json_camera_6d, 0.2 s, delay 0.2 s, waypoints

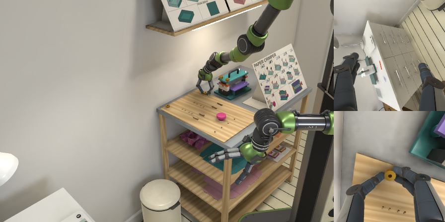R 241 -121 2019, 6 85 53, 92 16 -35, 17, tips 0 -18 145, 12 16 146, -12 17 147. L 213 213 1153, -73 59 35, 69 61 39, 126, tips 0 75 145, 12 -74 147, -12 -74 147. Base. Camera 996, -6 -85 -52
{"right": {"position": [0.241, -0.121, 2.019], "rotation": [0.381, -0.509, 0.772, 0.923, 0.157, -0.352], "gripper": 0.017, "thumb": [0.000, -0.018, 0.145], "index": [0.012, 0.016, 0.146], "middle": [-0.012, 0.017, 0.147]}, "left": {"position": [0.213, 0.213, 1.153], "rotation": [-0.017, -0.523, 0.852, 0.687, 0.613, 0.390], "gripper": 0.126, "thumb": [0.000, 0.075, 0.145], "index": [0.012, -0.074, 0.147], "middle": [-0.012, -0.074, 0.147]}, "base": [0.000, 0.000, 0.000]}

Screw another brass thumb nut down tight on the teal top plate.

{"right": {"position": [0.246, -0.174, 2.001], "rotation": [0.295, -0.533, 0.793, 0.953, 0.103, -0.286], "gripper": 0.003, "thumb": [0.000, -0.013, 0.143], "index": [0.012, 0.012, 0.144], "middle": [-0.012, 0.012, 0.145]}, "left": {"position": [0.214, 0.213, 1.153], "rotation": [-0.017, -0.526, 0.850, 0.689, 0.610, 0.391], "gripper": 0.126, "thumb": [0.000, 0.075, 0.145], "index": [0.012, -0.074, 0.147], "middle": [-0.012, -0.074, 0.147]}, "base": [0.000, 0.000, 0.000]}
